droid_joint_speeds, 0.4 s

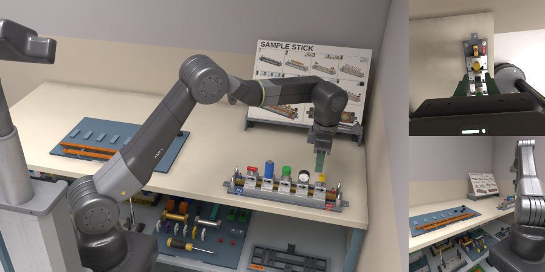R joints 51 53 44 0 82 39, 427 -562 139, 0 0 -100, -100 1 0, 36. Torso joints 466. Base. Camera -699 -518 933, 81 23 -54, 26 -96 -1

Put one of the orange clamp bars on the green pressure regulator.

[-0.28, -0.50, 0.77, 0.00, -0.27, 0.27, 0.77, 0.000, 0.000, 0.000, 0.000]
